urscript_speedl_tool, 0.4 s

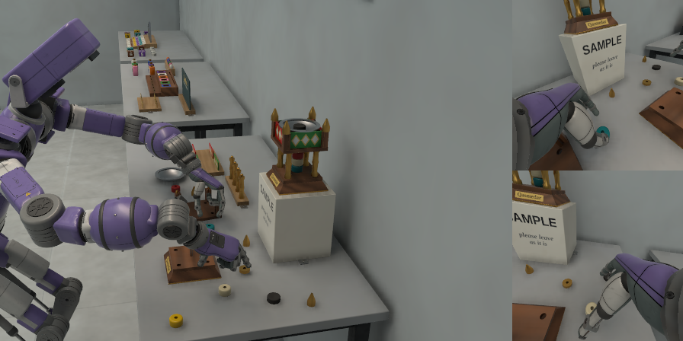R -60 742 1129, 1 91 41, 100 0 -2, 72, tips 15 -12 123, 15 105 124, 6 43 75, -10 40 67. L -122 771 1448, -1 92 -40, -100 0 3, 25, tips 15 -19 124, 15 -74 125, 6 -43 75, -10 -41 66. Base. Camera 833, 1 40 92, 100 -2 0

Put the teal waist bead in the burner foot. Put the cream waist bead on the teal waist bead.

speedl(in_tool([-0.001, 0.000, 0.001, 0.00, 0.00, 0.00]), a=5) # right
rq_move(86) # right
set_thumb([0.001, 0.013, 0.002]) # right
set_index([-0.002, -0.026, 0.003]) # right
set_middle([0.000, 0.000, 0.000]) # right
set_ring([0.000, 0.000, 0.000]) # right
speedl(in_tool([0.001, -0.001, 0.006, 0.00, 0.01, 0.00]), a=5) # left
rq_move(189) # left
set_thumb([0.000, 0.000, 0.000]) # left
set_index([0.000, 0.000, 0.000]) # left
set_middle([0.000, 0.000, 0.000]) # left
set_ring([0.000, 0.000, 0.000]) # left
set_base([0.000, 0.000, 0.000])
